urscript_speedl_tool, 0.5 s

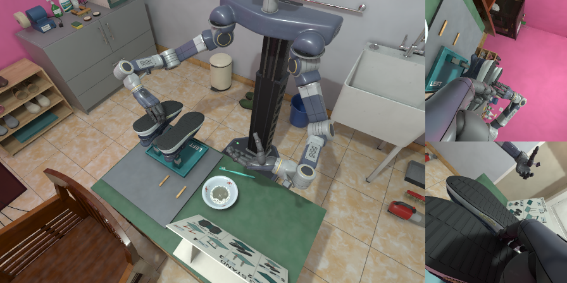R -303 782 745, 3 97 -22, 82 -15 -55, 86, tips 15 -3 124, 21 100 126, 5 97 125, -12 97 122, -27 94 108. L 73 671 490, -53 -57 63, 77 -63 8, 96, tips 15 11 123, 21 -105 124, 4 -106 125, -13 -106 122, -28 -103 103. Base. Camera 1039, -4 80 60, 100 5 0

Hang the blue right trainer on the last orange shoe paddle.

speedl(in_tool([0.000, -0.005, 0.032, 0.01, 0.12, 0.01]), a=5) # right
rq_move(65) # right
set_thumb([0.000, 0.000, 0.000]) # right
set_index([0.000, 0.000, 0.000]) # right
set_middle([0.000, 0.000, 0.000]) # right
set_ring([0.000, 0.000, 0.000]) # right
set_little([0.000, 0.000, 0.000]) # right
speedl(in_tool([0.000, 0.000, 0.000, 0.00, 0.00, 0.00]), a=5) # left
rq_move(0) # left
set_thumb([0.000, 0.000, 0.000]) # left
set_index([0.000, 0.000, 0.000]) # left
set_middle([0.000, 0.000, 0.000]) # left
set_ring([0.000, 0.000, 0.000]) # left
set_little([0.000, 0.000, 0.000]) # left
set_base([0.000, 0.000, 0.000])
